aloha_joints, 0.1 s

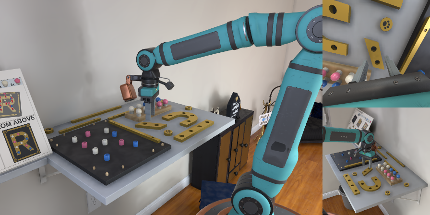R joints -4 -15 123 0 72 -14, 491 35 55, 0 1 -100, -32 95 0, 48. Camera -68 849 437, 50 -80 -33, -85 -53 1
[-0.079, -0.254, 2.141, 0.005, 1.250, -0.252, 0.44]

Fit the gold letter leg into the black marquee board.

[-0.076, -0.251, 2.160, -0.001, 1.230, -0.263, 0.44]
